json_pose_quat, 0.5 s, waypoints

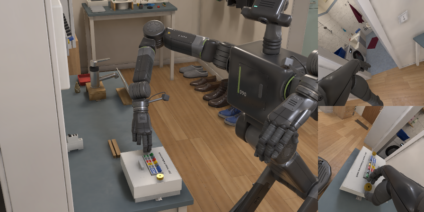R 408 -202 98, 0 -1 -100, 41 91 -1, 28, tips 15 25 124, 24 68 126, 7 68 125, -10 41 66, -21 39 60. L 409 444 447, 0 0 -100, -100 0 0, 96, tips 15 12 123, 21 -106 124, 4 -106 125, -13 -107 122, -28 -104 102. Base. Camera 1104 1034 991, -47 -76 -45, -86 52 1
{"right": {"position": [0.408, -0.202, 0.098], "rotation": [0.001, -0.212, -0.977, 0.006], "gripper": 0.028, "thumb": [0.015, 0.025, 0.124], "index": [0.024, 0.068, 0.126], "middle": [0.007, 0.068, 0.125], "ring": [-0.010, 0.041, 0.066], "little": [-0.021, 0.039, 0.060]}, "left": {"position": [0.409, 0.444, 0.447], "rotation": [0.003, 0.707, -0.707, 0.000], "gripper": 0.096, "thumb": [0.015, 0.012, 0.123], "index": [0.021, -0.106, 0.124], "middle": [0.004, -0.106, 0.125], "ring": [-0.013, -0.107, 0.122], "little": [-0.028, -0.104, 0.102]}, "base": [0.000, 0.000, 0.000]}

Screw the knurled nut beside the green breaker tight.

{"right": {"position": [0.408, -0.202, 0.097], "rotation": [0.003, 0.169, -0.986, 0.004], "ring": [-0.010, 0.040, 0.065]}}
